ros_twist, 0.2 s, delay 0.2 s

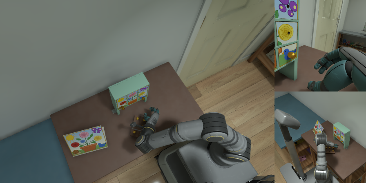R 403 236 89, 67 -7 -74, 13 -97 20, 26, tips 13 20 104, 20 58 106, 6 59 105. Base. Camera 144 461 1098, 35 -20 -91, -46 -89 2

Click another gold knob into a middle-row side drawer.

twist: {linear: {x: -0.055, y: 0.000, z: -0.026}, angular: {x: 0.08, y: 1.04, z: 0.09}}
gripper: {position: 0.026}
thumb: {thumb_x: 0.000, thumb_y: 0.000, thumb_z: 0.000}
index: {index_x: 0.000, index_y: 0.000, index_z: 0.000}
middle: {middle_x: 0.000, middle_y: 0.000, middle_z: 0.000}
cmd_vel: {linear: {x: 0.000, y: 0.000}, angular: {z: 0.00}}
